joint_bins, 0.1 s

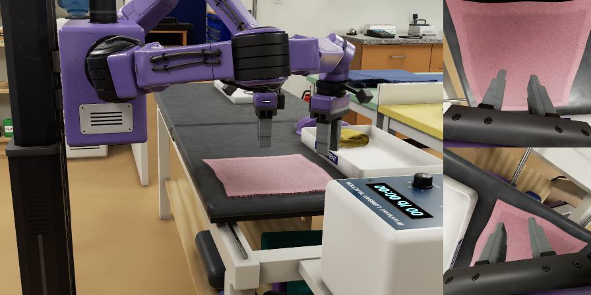R joints 103 44 77 95 -49 -102 -46, 533 -189 107, 0 0 -100, -79 -62 0, 36. L joints 139 -14 47 92 -14 -64 71, 417 -74 102, 4 6 -100, 20 98 7, 36. Torso joints 598. Base. Camera 38 -1263 439, 22 94 -28, 98 -22 1

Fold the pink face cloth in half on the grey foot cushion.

128 128 128 128 128 128 128 98 118 137 138 129 112 119 143 99 128 128 128 128
